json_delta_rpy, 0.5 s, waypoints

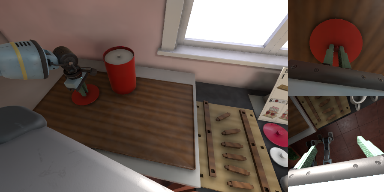R 328 -302 317, 0 0 -100, 1 -100 0, 110. L 470 483 26, 0 0 -100, -96 -26 0, 14. Base. Head 24 52. Camera 201 31 543, 56 25 -79, 41 -91 0

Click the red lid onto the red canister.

{"left": {"position": {"x": -0.3, "y": 0.1, "z": 28.5}, "grip": 0.09}, "head": {"pan": 0.0, "tilt": -0.1}}
